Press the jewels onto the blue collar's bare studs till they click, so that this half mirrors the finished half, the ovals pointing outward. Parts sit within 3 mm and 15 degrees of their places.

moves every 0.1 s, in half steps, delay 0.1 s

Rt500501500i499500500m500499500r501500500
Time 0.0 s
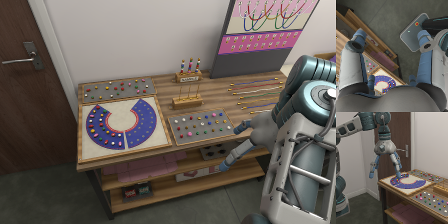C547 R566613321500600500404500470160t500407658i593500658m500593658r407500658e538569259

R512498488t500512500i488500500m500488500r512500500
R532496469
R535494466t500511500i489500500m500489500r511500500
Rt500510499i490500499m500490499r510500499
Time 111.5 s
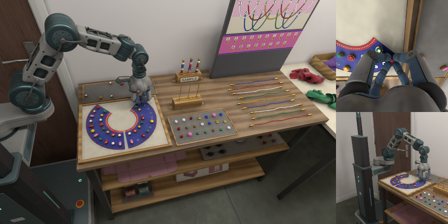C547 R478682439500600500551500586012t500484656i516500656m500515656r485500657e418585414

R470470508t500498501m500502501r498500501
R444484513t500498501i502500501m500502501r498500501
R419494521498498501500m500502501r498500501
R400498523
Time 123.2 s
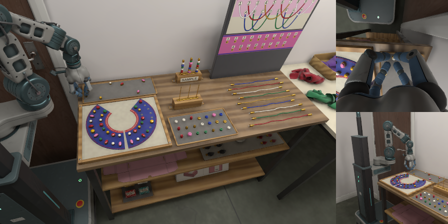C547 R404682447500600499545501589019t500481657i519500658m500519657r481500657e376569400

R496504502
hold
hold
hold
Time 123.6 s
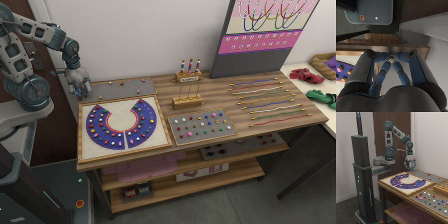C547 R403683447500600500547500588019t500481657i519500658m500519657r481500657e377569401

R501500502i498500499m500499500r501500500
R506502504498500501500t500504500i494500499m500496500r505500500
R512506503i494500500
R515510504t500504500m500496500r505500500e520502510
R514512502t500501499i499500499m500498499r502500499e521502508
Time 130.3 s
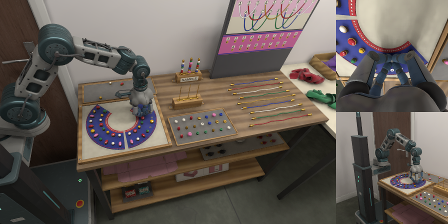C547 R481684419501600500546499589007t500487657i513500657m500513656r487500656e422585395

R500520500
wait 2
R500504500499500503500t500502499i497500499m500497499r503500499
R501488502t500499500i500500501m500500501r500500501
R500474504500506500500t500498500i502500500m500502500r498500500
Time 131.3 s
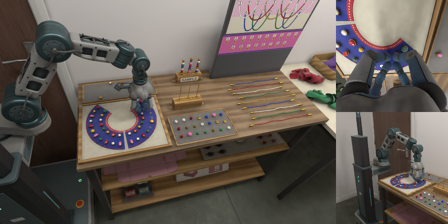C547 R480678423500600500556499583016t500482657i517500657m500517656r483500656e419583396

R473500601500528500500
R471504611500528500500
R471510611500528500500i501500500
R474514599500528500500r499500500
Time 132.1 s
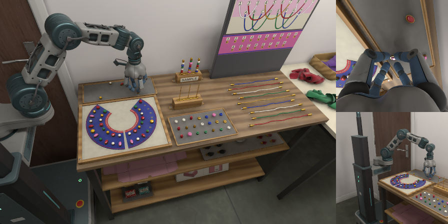C547 R470682461500600500585500553022t500479658i520500658m500520657r479500657e417588420

hold
hold
R500500500502500499500
R500500500
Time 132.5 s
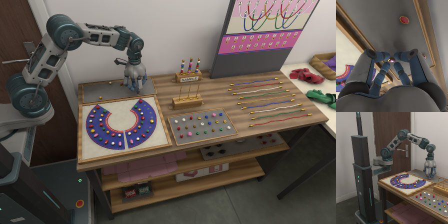C547 R470683462500600500587500549022t500479658i520500658m500520657r479500657e417589422

hold
Rt500505500i495500500m500496500r504500500
R505502497
R512504497t500506500i495500500m500495500r504500500
R513508496t500504500i495500500m500495500r505500500
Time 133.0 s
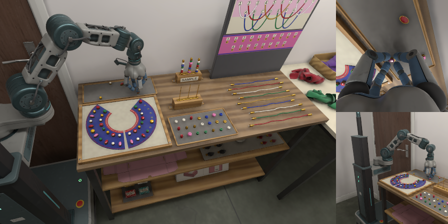C547 R470683462500600500587500549017t500483658i518500658m500518657r482500657e418589422

R511510495t500502499i497500499m500498499r502500499
R507510497499500498500t500505497i492500496m500493497r507500497
R504508498t500502499i497500499m500498499r502500499
R498506505t500504498i494500497m500494497r506500497
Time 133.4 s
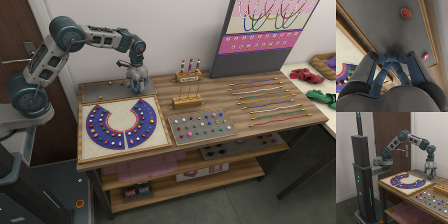C547 R473685461500600500587500549008t500487657i513500657m500514656r486500656e419591422

R496504511t500503499i496500498m500496498r504500498
R497502512i495500498
R496500511t500503499i495500497m500495498r504500498
hold
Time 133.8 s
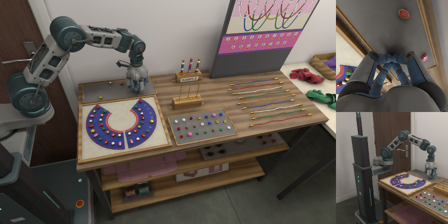C547 R472686463500600500587500549004t500489656i511500656m500512655r488500655e419591423

hold
R500500500i495500498
Rm500496498
Rt500501499i497500499m500498499r502500499
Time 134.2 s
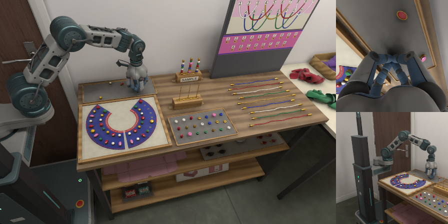C547 R472686464501600500587500549003t500489656i511500656m500511656r488500655e419591424

Rt500498500i501500500m500501501r498500501
R501498497t500491501i509500501m500509502r491500502
Ri509500501r492500502
Rt500493501
Rm500504500
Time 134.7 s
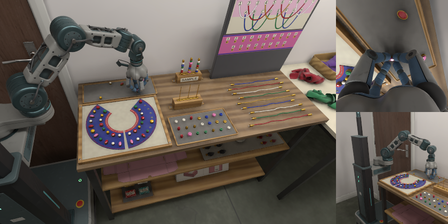C547 R472685463500600500587500549018t500481657i518500657m500518657r481500657e419591423

Ri502500500m500502500
R500502500r499500500
R500504500
R500510500
R500512500
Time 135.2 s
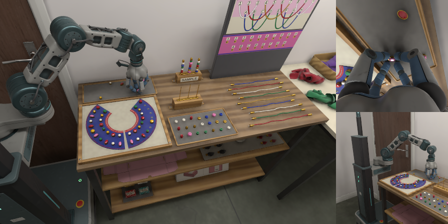C547 R472686463500600500587500549022t500479657i520500657m500520657r480500657e419591423

hold
hold
R500504500t500505500i496500500m500495500r505500500
R500506500
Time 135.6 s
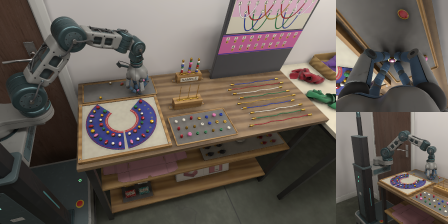C547 R472687463500600500587500549022t500479657i521500657m500520657r480500657e419592424

Ri496500500
R501504502t500505500i496500500m500495500r505500500
R498498501t500499500i501500500m500499500r505500500
R498486501t500501499i498500499m500498499r502500499
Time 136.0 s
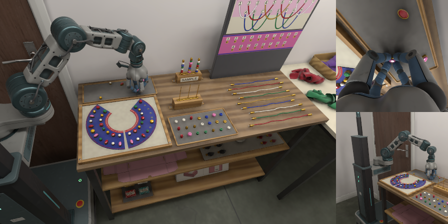C547 R472687463501600500587500549013t500484658i517500658m500516658r484500658e420592424

R501470497500506500500
R505458491500514500500
R512460474500524500500
R521466457500532500500
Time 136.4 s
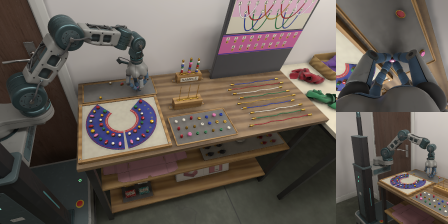C547 R473681462501600500590500543013t500484657i518500658m500516658r484500657e418590423

R530480433500536500500
R538492417501536502500
R542500411499536503500
R542502411498536501500
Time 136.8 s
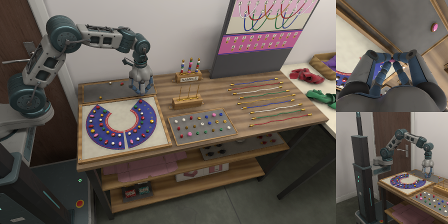C547 R480677447500600500598500518013t500484657i518500658m500516658r484500657e420587415

R535502421499536498500e519504456
R531504434499536498500e517504461
R523508451500536500500m501498499e514506478
R515512471500532500500m501498499
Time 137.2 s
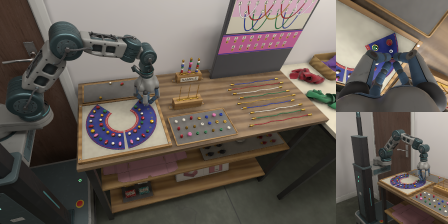C547 R487678431500600499600500491013t500484657i518500658m500516658r484500657e424588407

R507518486500520500500m501498499
R502520495m501499499
R498516501m501499499r501500499
Rm501499499
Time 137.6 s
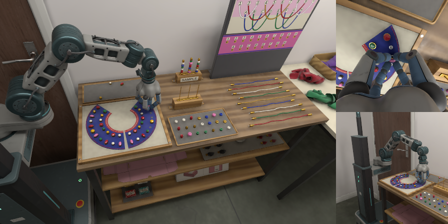C547 R489682429500600500598500479013t500484657i518500658m500516657r484500657e426590405

Rm501498499
Ri497500499m501498500
R500500500i495500498m501496499r503500499
R500504500t500505498i491500495m501492496r508500496
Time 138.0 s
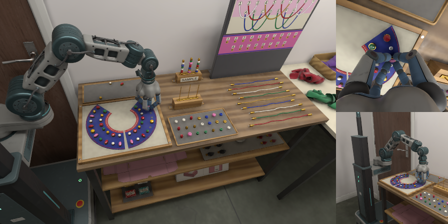C547 R488682429500600500598500479013t500484657i517500657m500516657r484500657e426590406

R502510499t500508496i486500493m501487493r513500494
R502514499t500509495i485500492m501486492r514500493
R500512500t500507496i487500493m501488494r511500494
R500514500t500503499i494500497m501495498r504500498
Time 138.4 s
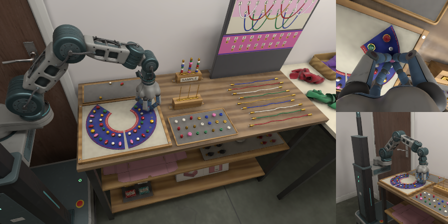C547 R488683429500600500598500479010t500485656i515500656m500514656r486500656e426590406

R500520500m501495498
R500520500m501495498
Rt500504498i492500496m501494497r506500497
Rt500505497m500492496r508500496
Rt500506498i491500496m500490496r509500496
R500514500t500505498i492500497m500492497r507500497
R500502500t500502500i497500499m500498499r502500499
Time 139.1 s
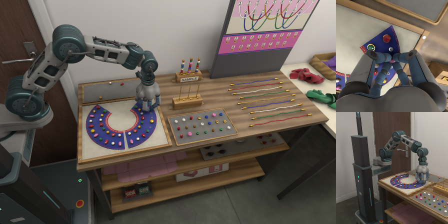C547 R488684429500600500598500479011t500485656i516500656m500515656r486500656e426590406

R500488500t500499500i501500500m500501500r499500500
R498474501500502500500m500501500r499500500
R490462503502504499500r499500500
R469472508500506500500t500498500m500502500r497500500
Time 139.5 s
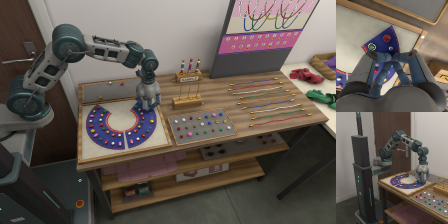C547 R488681429500600500598500479012t500484657i516500656m500515657r485500656e425589406

R446484517500506500500t500498501i501500501m500503501r497500501
R420494527500508500500t500498501i502500501r497500501
R402498531500508500500
R395500535498508501500t500499500e435462502
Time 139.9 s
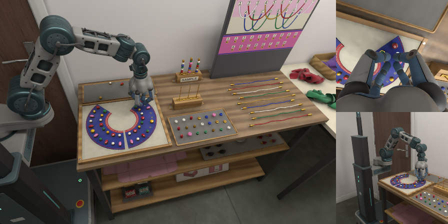C547 R478677432501600500597500474017t500482657i517500657m500517657r483500657e417582406

R395498535499508503500m500501500
R396498532501508502500
R392500534501508502500
R392506534501508502500
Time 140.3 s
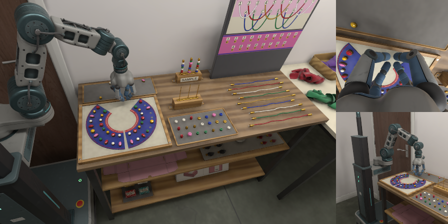C547 R455677439501600500595499468018t500481657i518500657m500518657r482500657e402574406

R396510532499508503500
R407514529498508501500
R424516525500508500500
R444520518501508502500
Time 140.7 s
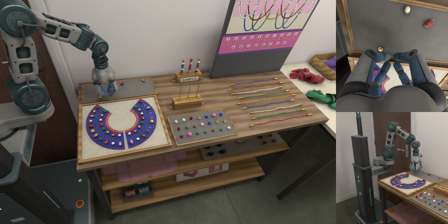C547 R433679446501600500593499463019t500481657i518500657m500519657r482500657e390571408

R463520511501506502500
R481512507
hold
hold
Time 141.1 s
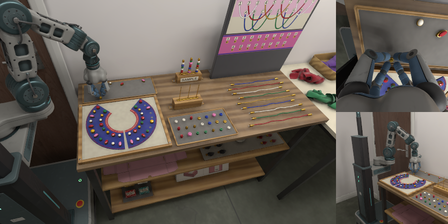C547 R425683449500600500591500458019t500481657i518500657m500519657r482500657e386570409

hold
R504504494t500504500i496500500m500495500r504500500
R505508487498502501500
R506512484t500504500i496500500m500495500
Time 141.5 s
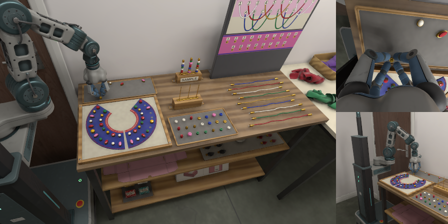C547 R425683448500600500591500459018t500482657i518500657m500518657r482500657e386570409

R505512487i498500499m500497499r502500499
R503510492t500505498i493500497m500493497r507500497
R501508497t500501499i498500499m500497499r502500499
R498506505t500504498i493500497m500493497r506500497
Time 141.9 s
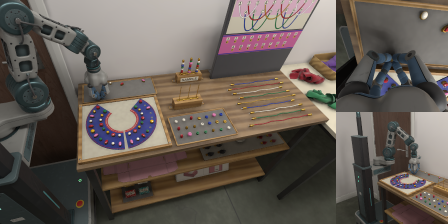C547 R426685446500600499591500458008t500486657i514500656m500513657r487500656e388571409

R496504511i495500498
R495502513t500506498i491500496m500490495r509500496
R495500513t500502499i496500498m500495497r504500498
R496500511r503500499
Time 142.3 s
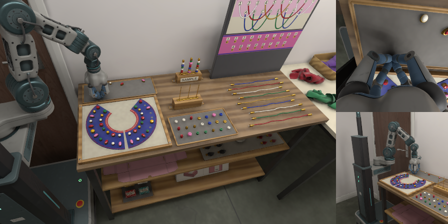C547 R425686447500600499591500458003t500489656i511500656m500510656r490500655e388571411

Rt500501499i496500498
hold
hold
R501500497t500501500i498500499m500498499r501500500
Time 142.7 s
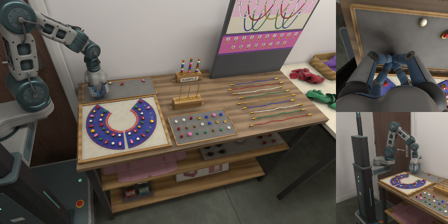C547 R425686449500600499591500458002t500489655i511500656m500510655r491500655e388571412

Rt500499500i501500500m500501500r500500499
Rt500498500i503500500m500503501r498500500
R500500500t500496500i504500500m500505500r496500500
Rt500497500
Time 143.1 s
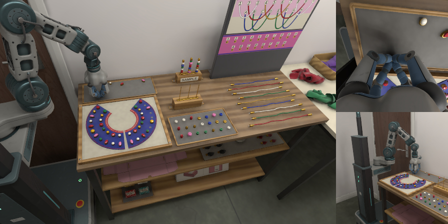C547 R425686448500600499591500458004t500488656i512500656m500511655r490500654e388571412

Rt500497501i503500501m500504501r496500501
R500502500t500497501i503500501m500504501r496500501
R500504500i504500502m500504502r495500502
R500506500t500497501m500504501
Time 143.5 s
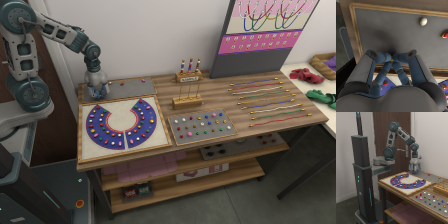C547 R425686448500600499591500458013t500484656i516500656m500516656r485500655e388571412

R500508500r497500502
R500508500m500502501r498500501
hold
Ri502500501
Rt500499501r498500501
Rt500504501i497500501m500496501r504500501
Ri496500501
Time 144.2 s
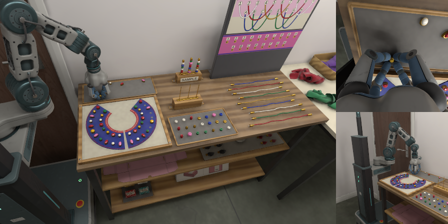C547 R425687449500600500591500458017t500482657i517500657m500518657r482500657e389571412

Rt500505500m500495500r505500500
Rt500506500i494500500m500494500r506500500
Rt500501499i498500499m500498499r502500499
R499506498t500502498i497500498m500497498r503500498
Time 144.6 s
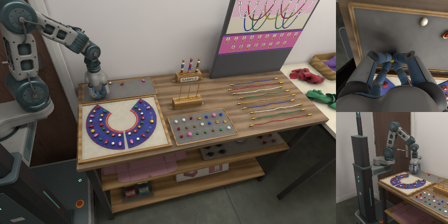C547 R425687449500600500591500458009t500486658i514500659m500515659r486500659e389571412

R499506498t500501498
R499498498
R499488498
R502470499500496500500
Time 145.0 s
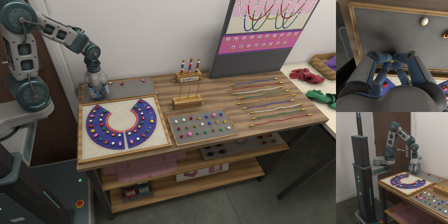C547 R425687448500600499591500458010t500486657i514500658m500514658r486500658e389571412

R508460498500492500500e492494473
R529460495500488500500
R551466487501486502500
R574480483501484502500
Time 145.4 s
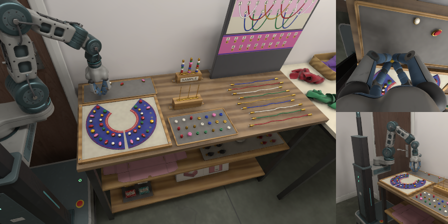C547 R429679448500600500593500464010t500486657i514500658m500514658r486500658e387570408

R590494479500482500500
R598502478500482500500
R600502477500484500500
R597500476499484498500
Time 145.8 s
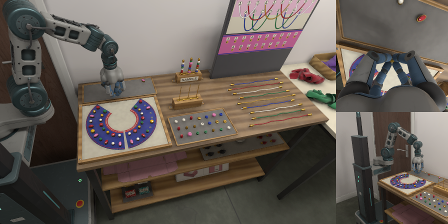C547 R448677443499600500597501476010t500486657i514500658m500514658r486500658e397573408

R597500476499484498500
R597500476499484498500
R595500477502482499500
R585504479502482499500
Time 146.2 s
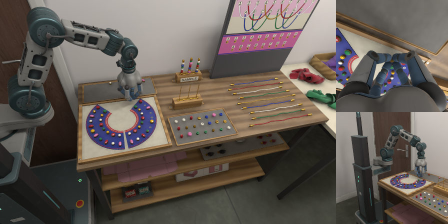C547 R469677438499600499599501488010t500486657i514500658m500514658r486500658e410579408

R572506483499484498500
R552508488499484498500
R534512493501484497500
R518518496
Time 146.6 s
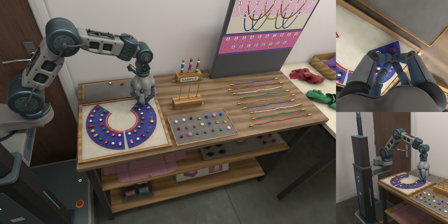C547 R482679435499600499600501501010t500486657i514500658m500514658r486500658e421586408

R504520500
R498514501
hold
hold
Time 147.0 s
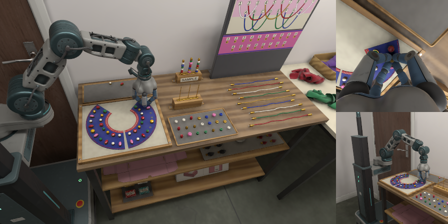C547 R484682434500600500600500504010t500486657i514500658m500514658r486500658e423588408

hold
R498504501t500504498i493500497m500493497r507500497
R498510501t500508497i488500494m500488494r512500494
R498512501t500510495i484500491m500484491r516500491
R500512500m500485492
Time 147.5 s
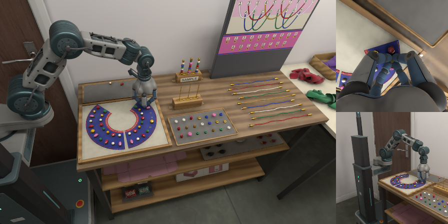C547 R484683435500600500600500503008t500487657i513500657m500513657r487500657e423588409

R500516500
R500520500r515500492
hold
Ri485500492
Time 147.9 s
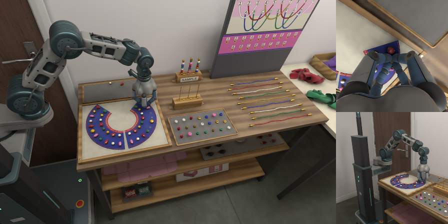C547 R484684435501600500600499503007t500487657i513500657m500513657r487500657e424588409

R500518500
hold
R500516500t500507496i489500494m500489494r511500494
R500502500t500502499i496500498m500496498r504500498
R500488500498498501500t500499500i501500500m500501500r499500500
R498474501500492500500t500497500i503500500m500503500r497500500
R492462506503484501500t500496500i504500500m500504500r496500500e489486485
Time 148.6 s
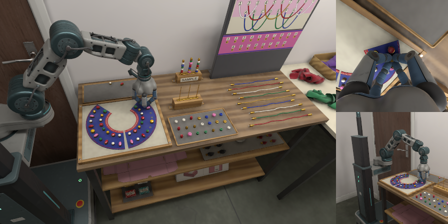C547 R484682435500600499600500505008t500486657i514500657m500514657r487500657e423588409

R473470517505476502500
R456484532505468502500m500503500r497500500
R431494551504464500500t500498500i502500500
R417498562504464500500
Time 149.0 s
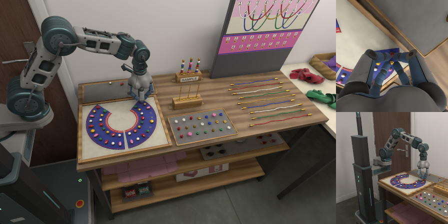C547 R477677440499600503597500524016t500482657i518500657m500518657r482500657e419584407

R411500565506464499500t500499501r499500501
R409500565507464501500m500501501
R409500565507464501500
R409500565506464499500
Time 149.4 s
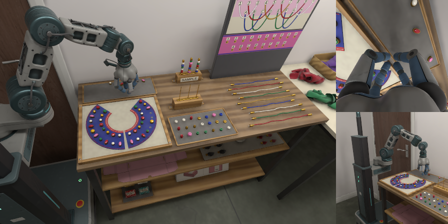C547 R458677454499600507587498549019t500481658i519500657m500519657r481500658e409579410

R411504565506464499500
R413510564506464499500e470494516
R421516558506464499500e478498515
R434516547506466499500
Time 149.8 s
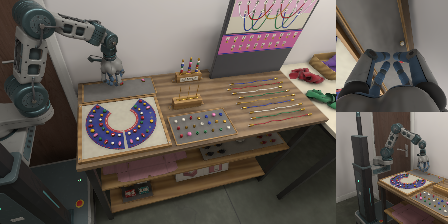C547 R439679467497599511571494570019t500481658i519500657m500519658r481500658e401576414

R452518534508464498500
R469520524507466497500
R486512509504480498500
R497504504
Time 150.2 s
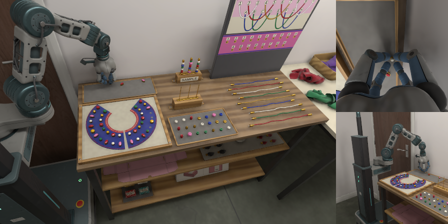C547 R430683474496599514552490585019t500481658i519500657m500519658r481500658e398576417

R500500500
hold
Rt500506500i496500501m500494500r506500500
R506504499502500499500
R512508501
